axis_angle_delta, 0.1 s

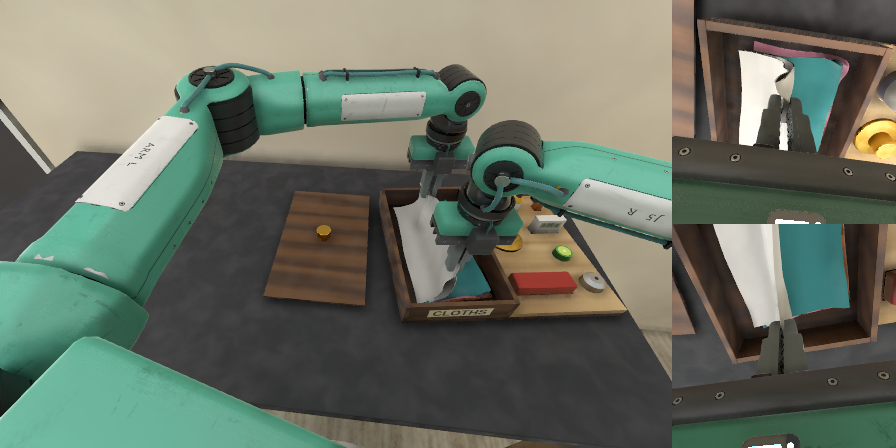R 490 -55 102, -1 1 -100, 35 -94 -1, 2. L 668 14 100, 0 0 -100, 34 -94 0, 8. Base. Head 20 46. Camera 132 27 518, 65 24 -72, 34 -94 0

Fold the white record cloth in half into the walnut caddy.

right position: 0.6 -1.5 -1.5; rotation: -0.68 -0.72 0.17 0.1; gripper: 0.0
left position: 0.6 -1.4 -1.6; rotation: -0.64 -0.77 -0.03 0.1; gripper: 0.5
base: 0.0 0.0 0.0
